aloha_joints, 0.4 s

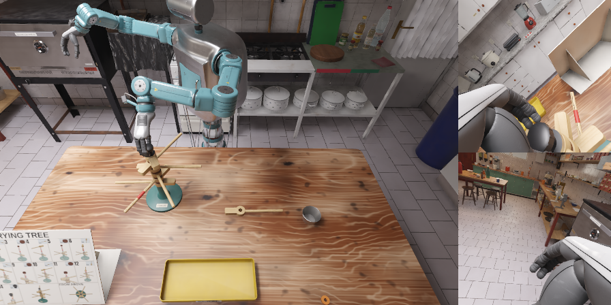R joints 96 62 -64 100 -126 98 -81, 557 -407 442, 39 20 -90, 45 -89 0, 56, tips 15 11 124, 21 82 125, 4 83 125. L joints 102 51 -88 102 59 -103 96, 530 334 338, 0 0 -100, -62 -79 0, 47, tips 15 -15 124, 21 -76 126, 3 -77 125. Torso joints 377. Base. Camera 690 1017 979, -44 -53 -73, -78 63 0
[1.782, 0.897, -1.535, 1.778, 1.032, -1.800, 1.682, 0.49, 0.015, -0.015, 0.124, 0.021, -0.076, 0.126, 0.003, -0.077, 0.125, 1.670, 1.079, -1.114, 1.747, -2.206, 1.708, -1.419, 0.58, 0.015, 0.011, 0.124, 0.021, 0.082, 0.125, 0.004, 0.083, 0.125, 0.377, 0.000, 0.000, 0.000]

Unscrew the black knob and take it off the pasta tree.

[1.735, 1.110, -1.463, 1.862, 1.141, -1.356, 0.960, 0.47, 0.015, -0.016, 0.124, 0.021, -0.077, 0.126, 0.004, -0.077, 0.125, 1.669, 1.079, -1.114, 1.747, -2.207, 1.708, -1.419, 0.59, 0.015, 0.011, 0.124, 0.021, 0.082, 0.125, 0.004, 0.083, 0.125, 0.377, 0.000, 0.000, 0.001]
